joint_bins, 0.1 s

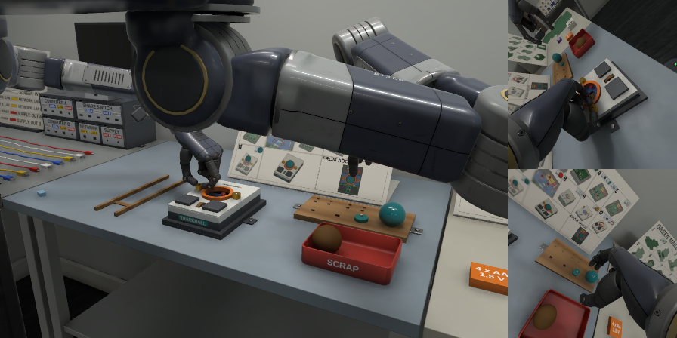R joints 78 81 -79 117 64 -74 38, 458 -294 152, 0 0 -100, 100 0 0, 63, tips 15 8 124, 24 85 125, 7 86 126, -10 40 66, -21 40 59. L joints 39 82 -100 94 108 -53 -47, 427 42 49, 0 1 -100, 5 100 1, 6, tips 18 -32 106, 18 -61 108, 7 -45 63, -10 -42 56, -22 -41 51. Torso joints 519. Base. Camera -270 -466 382, 83 45 -32, 48 -88 0

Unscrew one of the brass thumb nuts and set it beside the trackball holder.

128 128 128 128 128 128 128 167 128 128 128 128 128 128 128 128 128 128 128 128 128 128 128 129 137 119 138 113 146 165 0 128 128 128 128 128 128 128 128 128 128 128 128 128 128 128 128 128 128 128
